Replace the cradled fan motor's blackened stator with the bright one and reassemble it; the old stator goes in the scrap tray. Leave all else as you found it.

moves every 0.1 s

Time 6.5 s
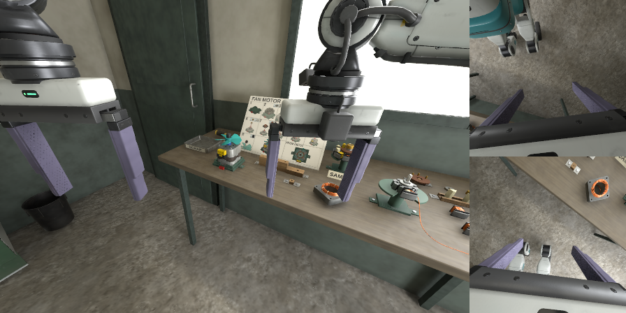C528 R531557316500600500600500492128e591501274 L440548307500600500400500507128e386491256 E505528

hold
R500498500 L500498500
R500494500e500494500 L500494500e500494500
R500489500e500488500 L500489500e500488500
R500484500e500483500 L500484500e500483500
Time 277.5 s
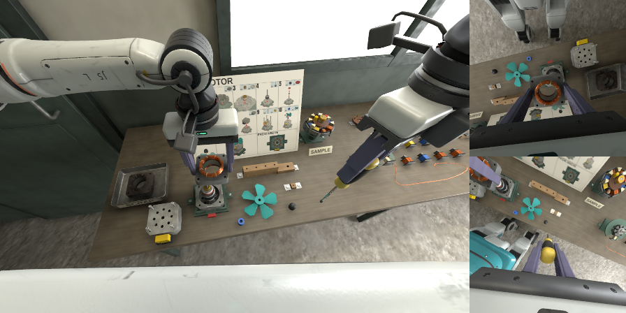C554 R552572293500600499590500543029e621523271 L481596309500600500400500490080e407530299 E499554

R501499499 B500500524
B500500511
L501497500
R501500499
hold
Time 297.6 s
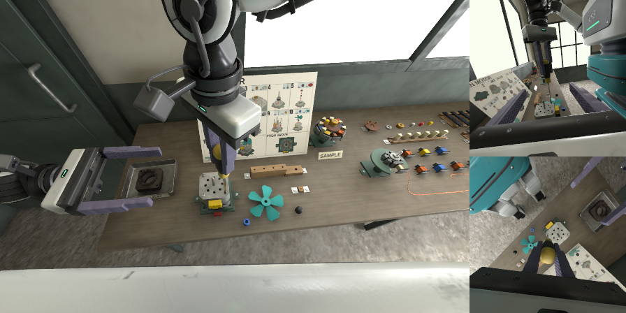C554 R489579302499600500433500575029e558483287 L453581297599506511511500401112e359539231 E499554

hold
hold
R500500500500496500500
R500497500500487500500
R501497500500468500500
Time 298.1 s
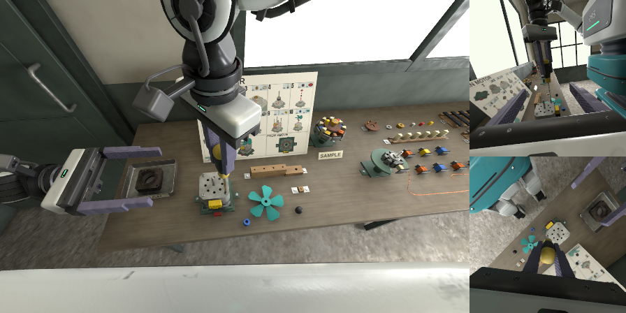C554 R490578301500600499428500569029e558483287 L453581297599506511511500401112e359539231 E499554

R501498500500451500500
R501499500500444500500
R500500501500442501500
R500500501500441501500
R500500501500442500500
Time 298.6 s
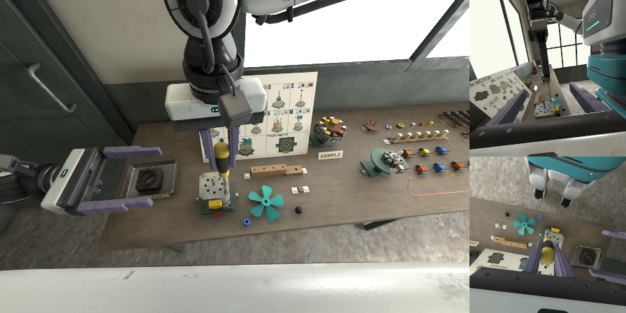C554 R490578302500600499404499473029e563494295 L453581297599506511511500401112e359539231 E499554

R500500500500442500500e503515508
R500500500500441501500 L500500500
R500500501500441501500
R500500501500442500500
R499500500500442500500e501513507
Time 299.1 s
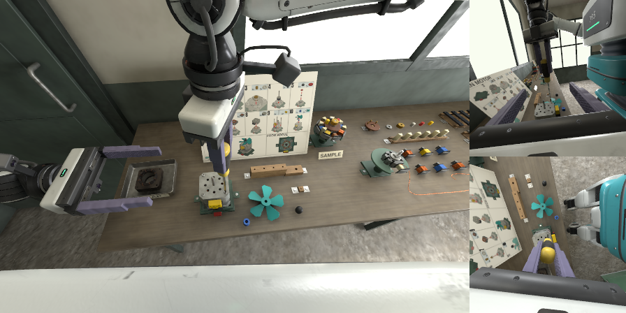C554 R490577302500600499482499402029e565503299 L453581297599506511511500401112e359539231 E499554

R499500500500441500500
R500500500500441501500
R499500500500442501500
R499500500500442500500e499511504
R499500500500441500500
